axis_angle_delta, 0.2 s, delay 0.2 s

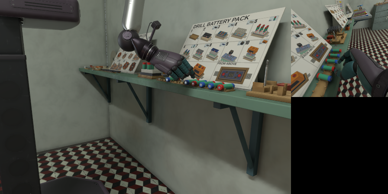R 433 -344 845, 77 -4 -64, -3 -100 2, 13, tips 15 27 124, 15 67 125, 7 43 74, -10 40 66, -21 39 59. Base. Camera -60 -867 907, 51 84 -19, 85 -52 0

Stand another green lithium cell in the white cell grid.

position: 2.4 0.0 -2.6; gripper: 1.2; thumb: 0.0 0.1 0.0; index: 0.0 0.0 0.0; middle: 0.0 0.0 0.0; ring: 0.0 0.0 0.0; little: 0.1 0.0 -0.1
base: 0.0 0.0 0.0
